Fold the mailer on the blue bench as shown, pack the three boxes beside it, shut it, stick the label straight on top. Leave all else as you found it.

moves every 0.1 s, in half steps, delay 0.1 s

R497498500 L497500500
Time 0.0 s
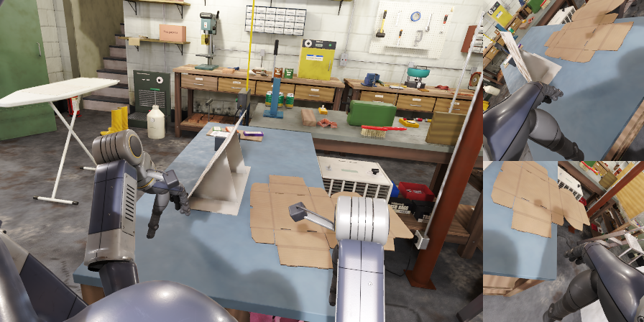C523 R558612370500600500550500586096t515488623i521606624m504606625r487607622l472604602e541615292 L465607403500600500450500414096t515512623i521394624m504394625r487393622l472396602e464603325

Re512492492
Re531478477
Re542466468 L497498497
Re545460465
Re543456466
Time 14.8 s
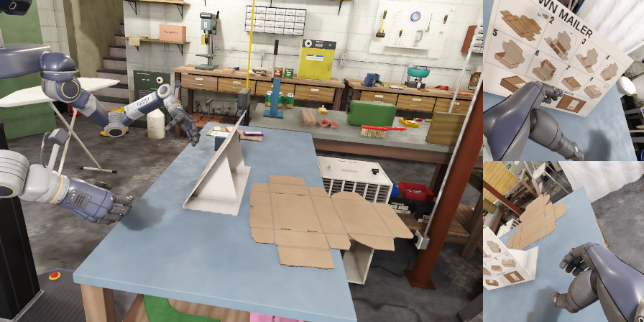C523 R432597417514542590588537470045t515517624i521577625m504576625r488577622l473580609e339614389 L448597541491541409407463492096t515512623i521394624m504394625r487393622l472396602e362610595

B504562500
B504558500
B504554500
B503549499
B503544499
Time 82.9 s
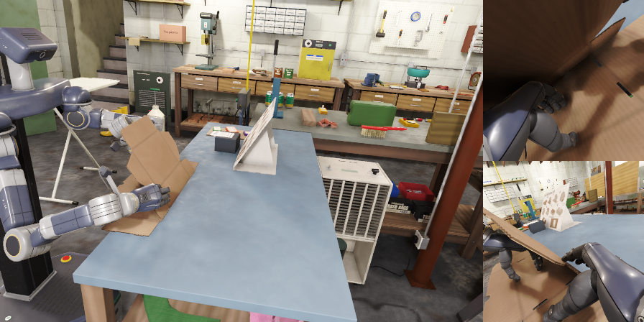C523 R431631473473555579586478545096t515488623i521595627m504606625r488607622l472603603e359650430 L423640510498600500401498513049t515485625i521421626m504420625r487420622l473418609e405608590

R524492497511498526500i499498500 Li500491500
R527492497513498528500i499499500
R528494498513500528500
R528496496510502528500i500498500
R527498494507504525500
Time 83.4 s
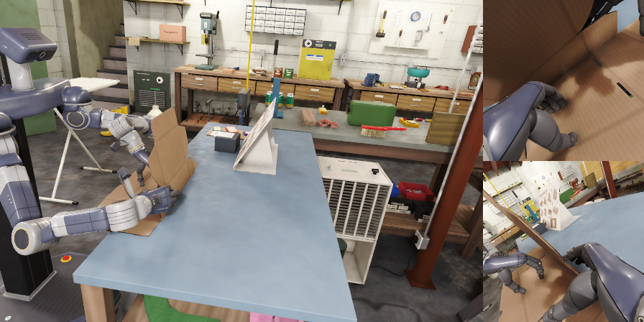C523 R437628472460538584589494545096t515488623i521597626m504606625r488607622l472603603e366644430 L423640510498600500401498512050t515485625i521420625m504421625r487420622l473418609e405608590

R525500493505506521500i500499500
R524502492504506517500 Li500494500
R520502483499508513500
R514502467498512509500
R504500442495516503500i499498501e483492471 Li500495500
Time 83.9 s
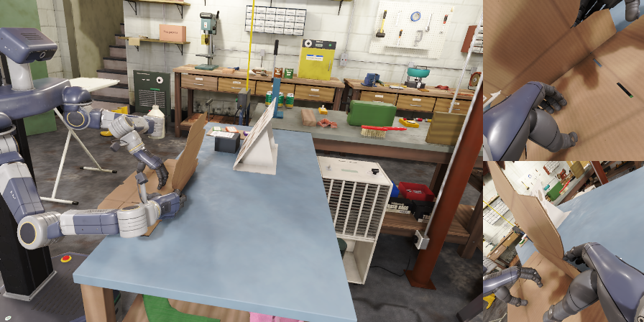C523 R444627469459526587591509541096t515488623i521597626m504606625r488607622l472603603e370639430 L424640510498600500401498512050t515485625i521419625m504421625r487420622l473418609e405608590

R493496418491518495500e472496462
R487494413490518491500i500497501e471498463 Li500496500
R489498426490516494500i500498500
R493498451493512496500i501507498
R496498480i501510497 Li500497501
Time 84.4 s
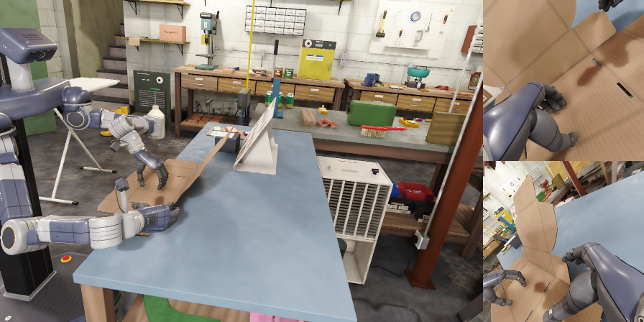C523 R443627449474533591597509525096t515488623i520595627m504606625r488607622l472603603e364638421 L424640510498600500401498512050t515485625i521419625m504421625r487420622l473418609e405608590

Ri501510498
R500500503 Li500498501
hold
Li500498500
Lm499495501
Li500498500
Li500499500
Lm500495501
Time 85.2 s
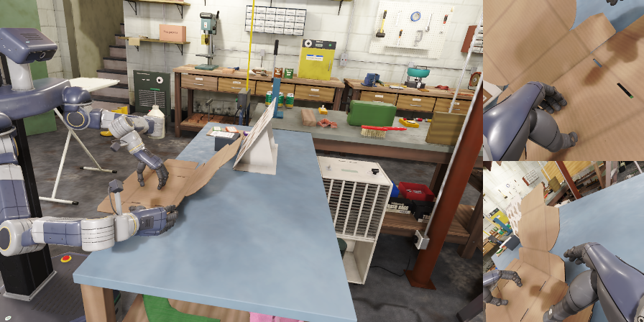C523 R443627447476535591597508522096t515488623i521606624m504606625r488607622l472603603e363638420 L424640510498600500401498512050t515485625i521419626m504420625r487420622l473418609e405608590

hold
hold
Li500500501
hold
hold
Li500501500m500495501
hold
hold
hold
hold
Lm500496502
Li500502501
hold
hold
Li500502500
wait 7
Li500502499
R501500501497500500500t500513501i500488501m500491500r500491500l500493504 L496510504t500508500i500493500m500486501r500492500l500492500
R504500501491502498500t500517501i500484501m500487500r500488500l500490505 L496498502502500504500t500517500i500483500m500475500r500484500l500488498
R504498501486502495500t500516501i500486501m500488500r500489500l500490505 L500488503500506500500t500522499i500473498m499469499r500477500l500483495
R504496501480504495500t500513500i500488500m500488500r500489500l500489503 L504482504499516499500t500520498i500480498m500468495l500488495e495490520
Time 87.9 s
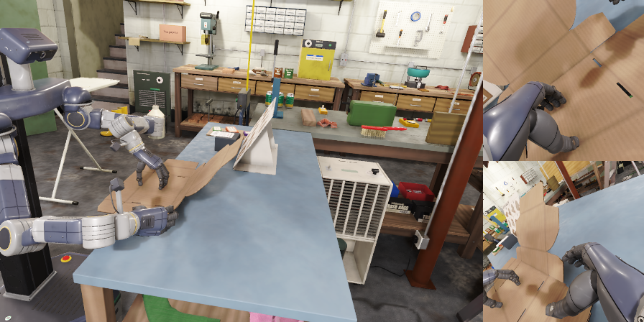C523 R444628447477539589597508521079t515501624i521592625m504596625r488597622l472595607e363637420 L424639510498600500401497513074t515496625i521409626m504404626r487409622l473409608e405608589

R504498504477504496500t500507500i500488500m500488500r500489500l500489502 L507482507500524497500i500492499m500490498e493490529
R506500505477504496500t500506500m500488500r500489500l500494501 L508490509500532497500i500499500m500503501r500495500l499493496e488500535
R507500507479504497500t500505500m500495500r500491500l500496500 L510496509500536500500m500509502r500497500e485508538
R506500508477504496500m500495500r500495500 L510496509500536500500e485510532
R506502508478504494500t500507500i500496500m500499500r500497500 L510498509499534499500l500499500e483514534
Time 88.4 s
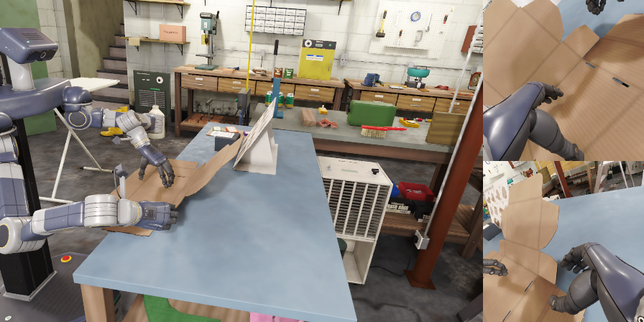C523 R446628447482557580598509516054t515512624i521579625m504582625r488582622l472583610e364635418 L427637512499600501408499540096t515512623i521395624m504392625r487393622l472396602e403607597

R507500507478504494500t500501500i499500500m500498500 L510498509500534497500e485512529
R509500505477504496500t500506500i500497500m500498500 L510498509500536497500e484510526
R510502504477504496500t500498500i500502500m500499500 L510498509500536500500
R510502504477504496500 L510498509500536500500
R509504505477504496500t500497500 L510498509500536497500
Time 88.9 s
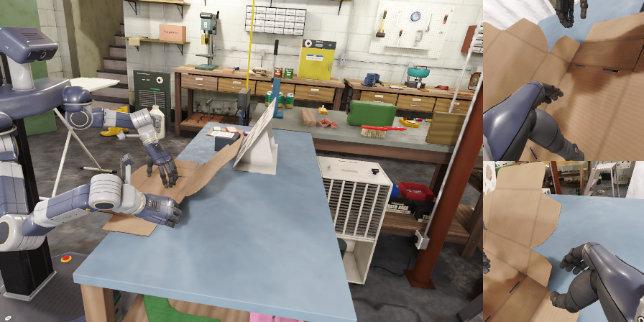C523 R449630447488574566599507510047t515517624i521578625m504579625r488580622l472582609e364632417 L430636514501600501427500568096t515512623i521395624m504393625r487393622l472396602e399609605

R509504505478504494500 L510498509500536497500
R509502505477504496500 L510498509500536497500
R510502506477504496500 L510498509501536499500
R509504508477504496500 L510498509501536499500e499502501
R508504509478504494500 L509496508500536497500e500502500
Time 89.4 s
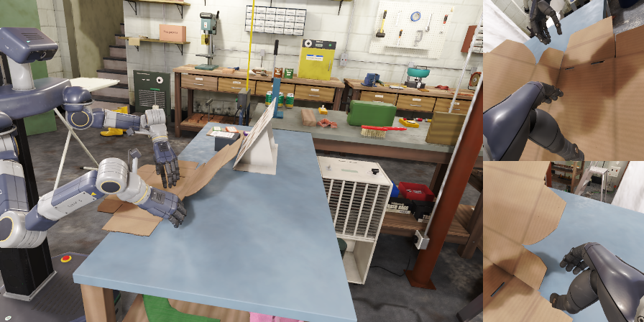C523 R453631448493587549600505505050t515515624i521579625m504579625r488580622l472582609e366630417 L433636516503600501455500589096t515512623i521395624m504393625r487393622l472396602e396613608

R505504512478504494500 L510496509500534497500e503504494
R502504515477504496500 L510498509501536499500e504504493
R502504518477504496500 L510498509501536499500
R503504521479504497500 L510498509500534500500
R500504524479504497500 L509500508501534499500
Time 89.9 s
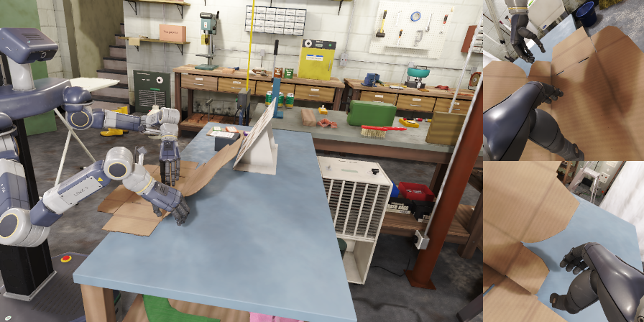C523 R455633451499596529600501501050t515515624i521579625m504579625r488580622l472582609e367628417 L437635518504600500487501599096t515512623i521395624m504393625r487393622l472396602e397613606

R497504527477504496500e509490502 L507508507500530497500
R495504530478504494500 L504522504501518499500
R492504536478504494500 L501532501500508500500
R491506540477504496500 L501534501
R481498534481502497500 L500526503
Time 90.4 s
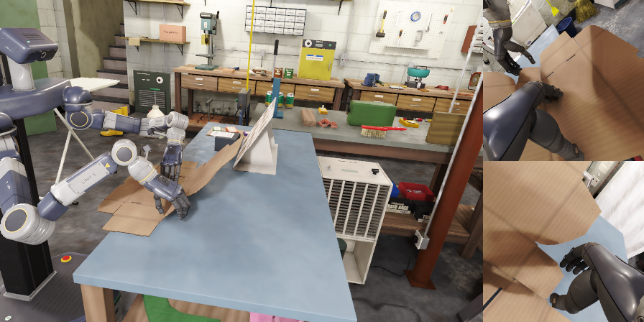C523 R454635459504600508600496497050t515515624i521579625m504579625r488580622l472582609e370626418 L439640519505600499506501600096t515512623i521395624m504393625r487393622l472396602e398616603

R463484523489498498500 L499520501
R456474517494494500500 L499520501m500501502
R453474517497490500500 Lm500501502
R456478525500488500500e497492492
R464482537501490501500i501498500 L499520501
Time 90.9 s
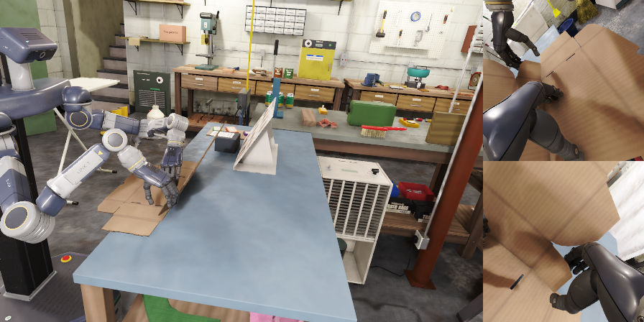C523 R444630465506600500600494501051t515515624i521581625m504579625r488580622l472582609e371625418 L439641519506600497506503600096t515513623i521394624m504393624r487393622l472396602e397618603

R474486547500490503500 Lt500498501m499501502
R486490557500490500500i501497500
R501500562500490500500 Lt501497501
R515510561500492503500i501499500 Lm499500502
R524518557499494504500
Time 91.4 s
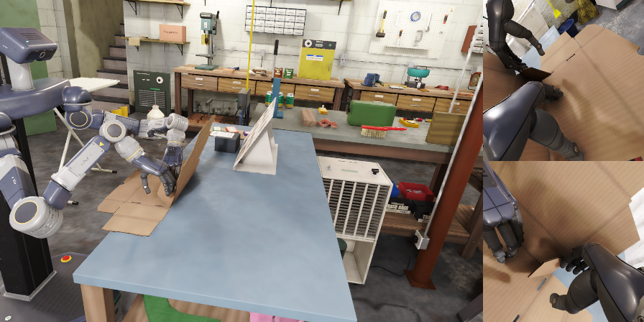C523 R440628478505600501599495510049t515514624i521578625m504579625r488580622l472582609e374623422 L439641519506600496506503600096t515513623i521394624m504394625r487393622l472396602e397618604

R531526549500498506500i501501500
R529530537500500506500e520494526
R523526523499500504500i500502500 Lt501498501
R512514508i500502500
R503502497i500503500
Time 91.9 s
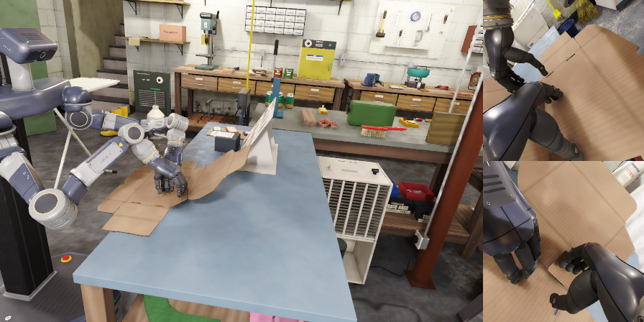C523 R446634489500600500599500511049t515514624i522578625m504579625r488580622l472582609e381622430 L439641519506600496506504600096t515513623i521394624m504393625r487393622l472396602e397618604

R488486484501500499500
R471470466503500494500
R466466448501502493500i499501500 Lt501497501
R469474435500504494500 Lm499501501
R479486433500504497500i499500500
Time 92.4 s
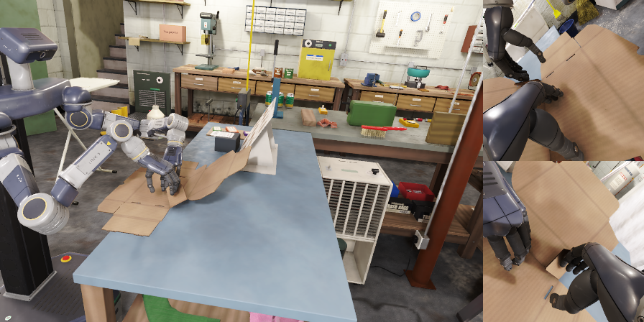C523 R441628480505600501599495510050t515514624i521580625m504579625r488580622l472582609e377623425 L439641519506600496506503600096t515512623i521394624m504393626r487393622l472396602e397618604

R489496440500504500500i500499500
R496500456e479500479
R499500480500502500500
R500500497 Lt502497501
hold
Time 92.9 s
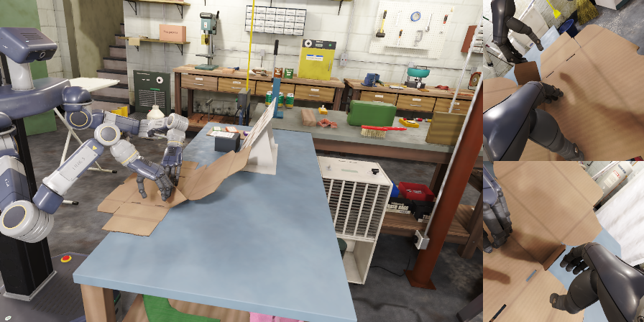C523 R439627469506600501600494507050t515514624i521579625m504579625r488580622l472582609e370624417 L439641519506600496506503600096t515513623i521394624m504394625r487393622l472396602e397618604

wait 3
Lt501496501
Lm498501501
R501500501 L500522503
R506500503 L504522504 B498500498
R512500508500498500500 L509522508507498501500 B496500496
R518500513500496500500 L512522513507496501500t501495501e499496504 B494499494
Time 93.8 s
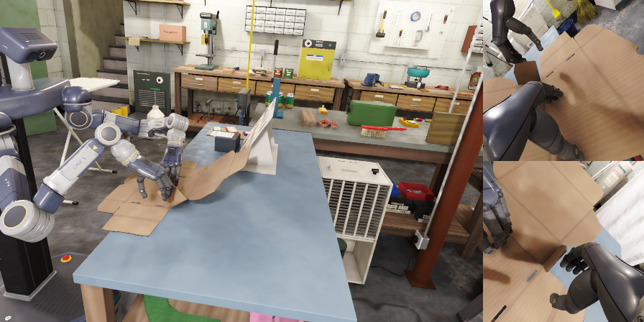C523 R439627469506600501600494507050t515514624i521579625m504579625r488580622l472582609e370624418 L439641519506600497507503600096t516513623i521394624m504393625r487393622l472396602e397618603

R524500516500496500500 L517522517506494503500e499496504 B492499491
R529500518500496500500 L521522521506494503500t501494501e499498504 B489499489
R532500521500496500500 L524522524507494501500t501494502 B488499488
R534500525500494500500 L527522527504492501500t501493502 B487499486
R538500526500494500500 L530522527504492501500m499503502 B486499485
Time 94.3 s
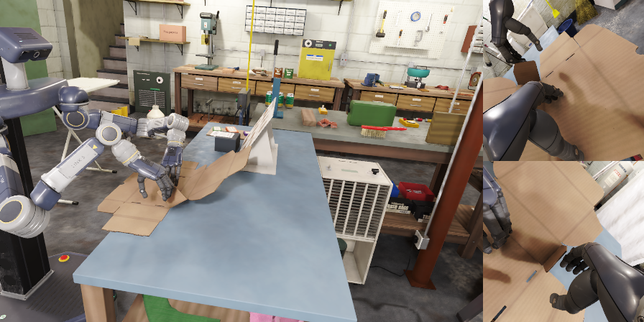C523 R439627469505600500600495507050t515514624i521579625m504579625r488580622l472582609e366622419 L439641520506600497507502600096t515512623i521394624m504392625r487393622l472396602e395616602

R540500527500494500500 L531522528506492503500 B485499485
R541500529501494499500 L530522529506492503500t501494501 B485499485
R541500526501494499500 L530522529507492501500t501495501 B485499484
R540500525500494500500 L529522528506492500500 B486498485
R535500523500494500500 L526522525504494501500 B487498486
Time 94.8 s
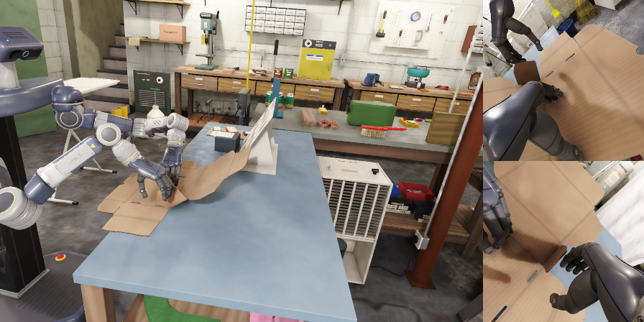C523 R439627469505600501600495507050t515514624i521579625m504579625r488580622l472582609e359618423 L439641519506600497507503600096t515512623i521394624m504393625r487393622l472396602e391615598

R531502519 L524522521506494503500m499503502 B488499488
R527500518500496497500 L521522519506494503500 B490500490
R521500516 L516522515 B492499491
R518502510500498500500 L512522511506496503500 B494499493
R510502504 L506522505t501497500 B496500496
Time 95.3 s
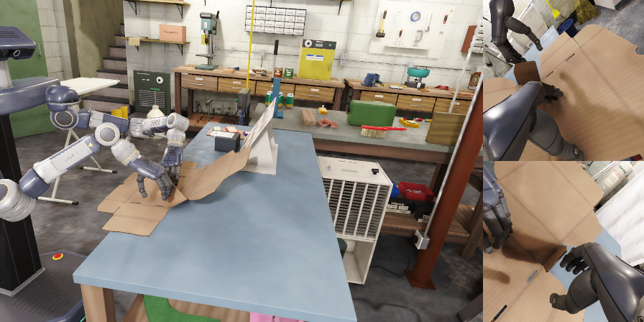C523 R439627469506600500600494507050t515514624i521579625m504579625r488580622l472582609e354615427 L439641519506600497507503600096t515511623i521394624m504393625r487393622l472396602e388615595

R504500501 Lm499503501
L500524500
Lt502496501
Lt501496501
hold
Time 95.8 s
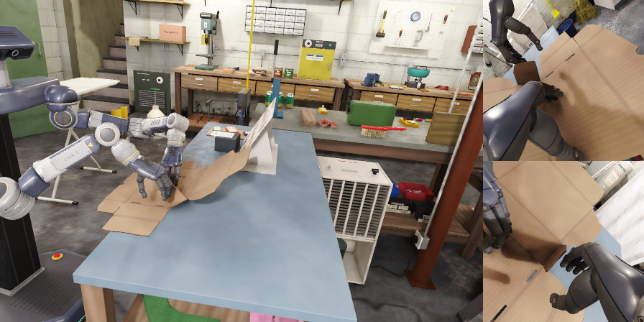C523 R439627469505600500600495507050t515514624i521579625m504579625r488580622l472582609e353615428 L439641519506600497507503600096t515512622i521394624m504393625r487393622l472396602e387615595

Lm500503502
hold
hold
L500500500500500500500
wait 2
Lm500500499
R494498500
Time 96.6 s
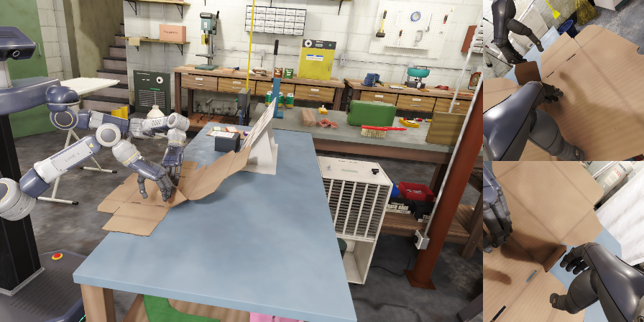C523 R439627469505600500600495507050t515514624i521579625m504579625r488580622l472582609e353615428 L439640519506600496507503600096t516510623i521394624m504395627r487393622l472396602e387615595

R473496500503496494500 L499504499m500499499
R448494502505490488500 L499504499t500498500
R426500511506486481500 L497506500m500498500
R412508526509482475500 L497508500
R409516542510478474500e431576476
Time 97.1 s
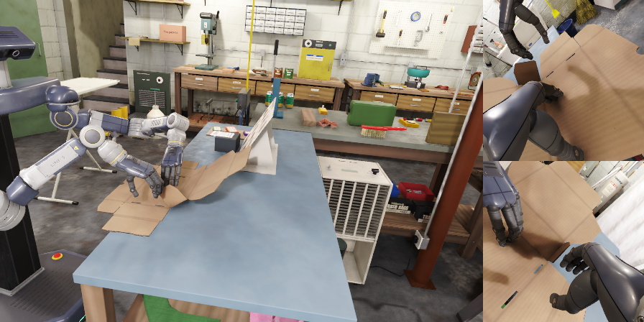C523 R429627470514599504598486513050t515514624i521579625m504579625r488580622l472582609e346622422 L439641519506600497507503600096t516510622i521394624m504395625r487393622l472396602e387615595

R412520553510478474500 L499510499t500498501
R414520560510478474500 L499512499
R416518564510478474500 L499514499m501498500
R419516564510478474500 L499516501
R423520562510478474500e415574532 L499518501
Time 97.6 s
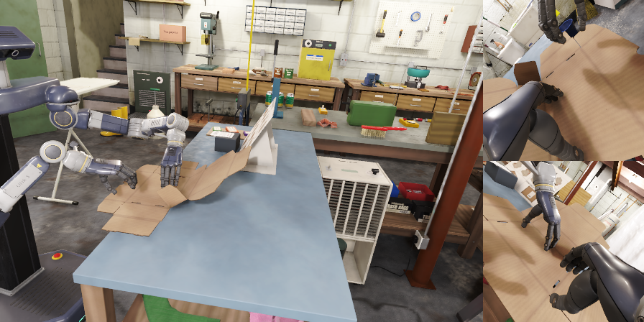C523 R406631486537591518586459530050t515514624i521579625m504579625r488580622l472582609e326645421 L439641519506600497507503600096t515511623i521394624m504395625r487393622l472396602e387615595

R438532557510478474500e398572543 L499520501
R456544549510478474500e384568558 Lm501497500
R482556538510480477500e394548553 L499522501
R509562526509484481500e425520524 L499524501
R526544510505492488500e476500500
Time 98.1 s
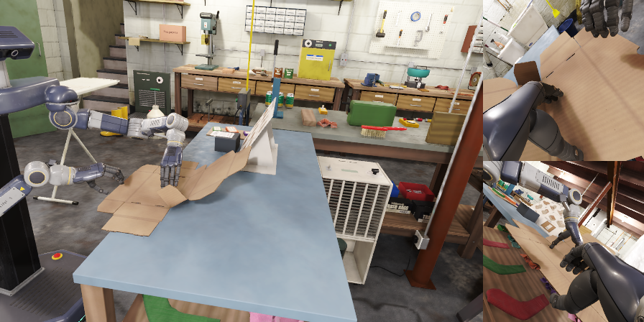C523 R392640501553577535566436540050t515514624i521579625m504579625r488580622l472582609e298664434 L439641519507600497507503600096t515511623i521394624m504394625r487393622l472396602e387615595

R533514500
R524480500499504501500
R513456501496510504500 Lm502497500
R508448500496516507500 Lm501496500
R511446497496520507500
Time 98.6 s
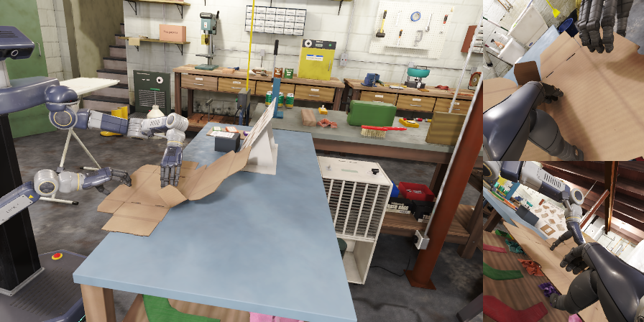C523 R398641502556575535563434540050t515514624i521579625m504579625r488580622l472582609e301663435 L439641519507600497506503600096t515511623i521394624m504394625r487393622l472396602e387615595

R518448495497520506500
R525452496497520506500t499504500
R531458495496522507500t499505500
R535464494495524509500t499506500
R538472494496524510500t499508500 Lm501496500
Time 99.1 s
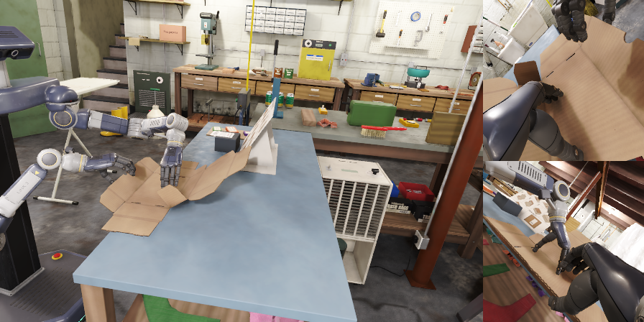C523 R404628501556580522574439528055t515510625i521579625m504579625r488580622l472582609e322657435 L439641519507600497506503600096t515511623i521394624m504394625r487393622l472396602e387615595

R542478492496522510500
R543484490498522509500t499510499
R545492489498522509500t499511499
R543498490498520509500t499512499 Lt501497500
R543504490498518509500t499512499e533472508
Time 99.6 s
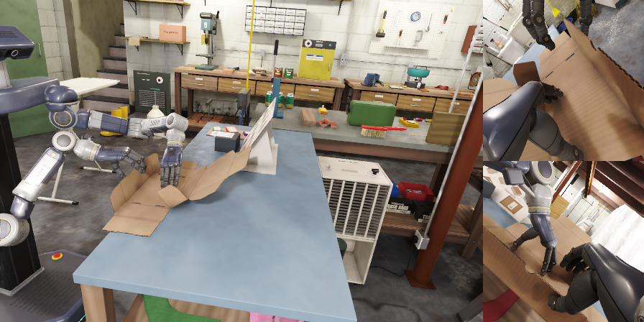C523 R415623498552585509584447512054t515510625i521579625m504579625r488580622l472582609e339647439 L439641519507600497506502600096t515511623i521394624m504392625r487393622l472396602e387615595

R541508491496514507500t499512499 Lt502497501
R539512489497514506500t500512499 Lm501500501
R533516490500512506500t500512499 Lm502502501
R528516490499508504500
R519512493497506503500t499512498 L499524504m502502501
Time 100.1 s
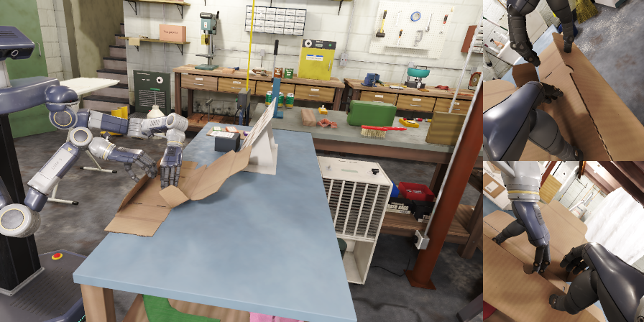C523 R425625495547588501588453500052t515513624i521579625m504579625r488580622l472582609e346641442 L439641519507600497506502600096t515511623i521394624m504391625r487393622l472396602e388615595

R508510497499502501500 Lt503497501m502503501
R493504502499496499500t499508499
R478496504498490496500 Lt503497500m502503501
R459492509500482492500t500503500 Lm502504501
R443490513501476490500t500501500
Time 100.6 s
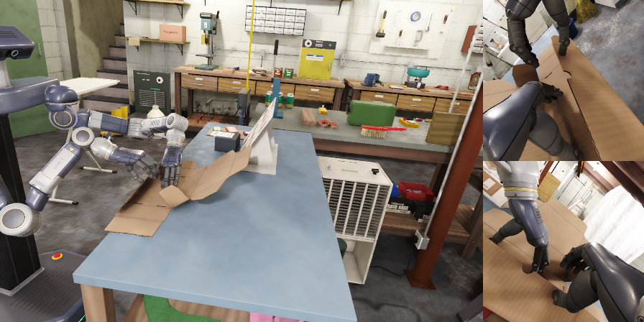C523 R424625495547588500588453500043t514521623i521579625m504579625r488580622l472582609e346642442 L439641518507600497507502600096t515511623i521394624m504391625r487393622l472396602e388615595

R436500515499472489500t501498500e452534473 Lm501505502
R436510515501470487500t502497501e440538471 Lm501506502
R445516513501474490500t502496501e439540481
R459516509503480494500t501495501 Lm501507502
R478510504t500496500
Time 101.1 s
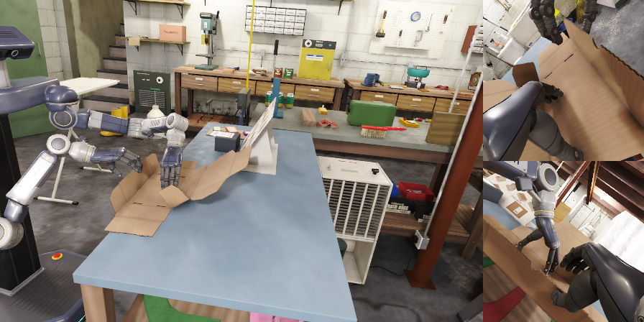C523 R409624499555582513580443520046t515519624i521579625m504579625r488580622l472582609e333651436 L439641519507600497507502600096t515511622i521394624m504391625r487393622l472396602e388615595

R493504502500496500500t500497500 Lm501508502
R499502501t500498500
Lm501509502
Lm501509501
Lm501510501
Lt503497501
hold
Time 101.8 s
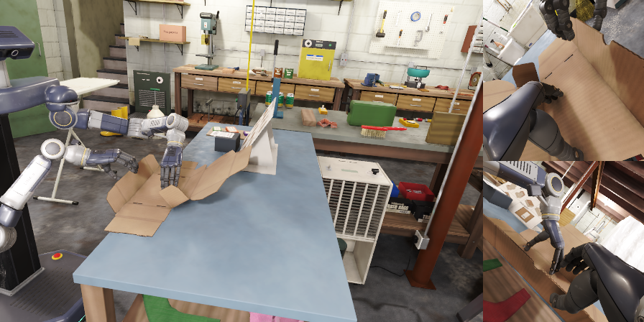C523 R406626500555582517578442523050t515515624i521579625m504579625r488580622l472582609e329653436 L439641518507600497507502600096t515512622i521394624m504392625r487393622l472396602e388615595

Lm502510502
hold
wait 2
Lm501506502
hold
Lm501504502
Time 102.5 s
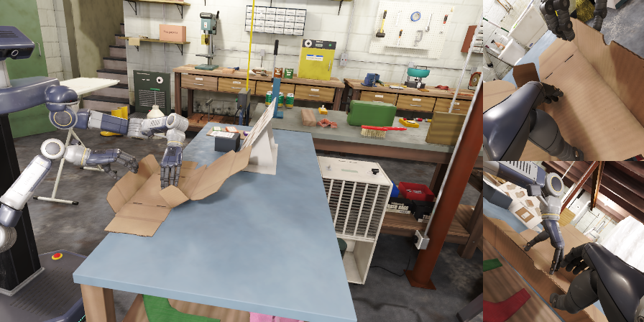C523 R406625500555582517578442524050t515515624i521579625m504579625r488580622l472582609e329653436 L439641518507600496507503600096t515511622i521394624m505397626r487393622l472396602e387615595

Lm501503501
hold
Lm500502501
Lm500501501
hold
Lm500500501
hold
Lm500499501
hold
Lm500498501
hold
Lt504498500m500497500
hold
Lm500497500
Lm500496501
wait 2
